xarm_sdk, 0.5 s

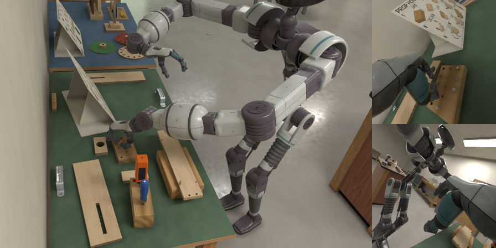R 454 -329 1035, -39 51 -77, -44 63 64, 96, tips 21 0 153, 29 117 155, 6 117 154. L 862 -98 847, 18 -1 -98, -54 84 -11, 5, tips 24 -40 133, 27 -76 136, 9 -54 93. Base. Camera 1323 1001 1888, -48 -64 -60, -85 51 13
right.set_servo_cartesian([454.2, -328.7, 1035.5, 140.3, -1.5, -144.2])
right.set_gripper_position(689)
right.move_thumb(21.3, -0.2, 153.0)
right.move_index(29.5, 116.6, 154.8)
right.move_middle(6.0, 116.7, 154.1)
left.set_servo_cartesian([862.2, -98.5, 847.2, -173.7, 8.1, -146.5])
left.set_gripper_position(34)
left.move_thumb(24.1, -40.3, 133.0)
left.move_index(26.5, -76.4, 135.6)
left.move_middle(8.6, -54.4, 92.7)
base.move(0.0, 0.0, 0.0)

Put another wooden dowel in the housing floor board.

right.set_servo_cartesian([454.3, -328.7, 1035.5, 140.3, -1.5, -144.2])
right.set_gripper_position(692)
right.move_thumb(21.5, -0.6, 153.1)
right.move_index(29.4, 116.9, 154.7)
left.set_servo_cartesian([861.9, -98.6, 826.6, -174.1, 8.1, -146.1])
left.set_gripper_position(35)
left.move_thumb(23.4, -39.8, 133.0)
left.move_index(26.5, -76.4, 135.5)
left.move_middle(8.6, -54.4, 92.4)
base.move(-0.2, 0.0, 0.0)
